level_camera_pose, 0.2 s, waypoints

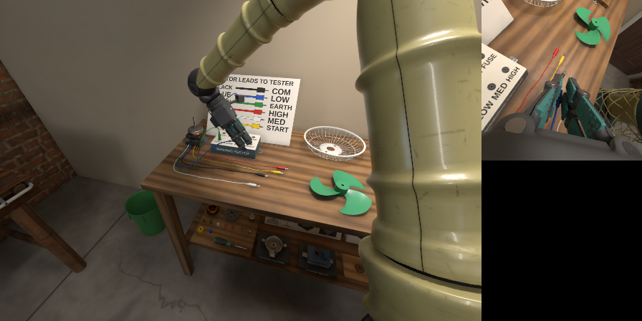R 10 367 596, 56 82 -13, -3 -13 -99, 10. Head -21 37. Camera 509, 0 61 80, 100 0 0
R503592399556582487497487401010 E500500

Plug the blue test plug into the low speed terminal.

R502590404543590489503487401000 E501500
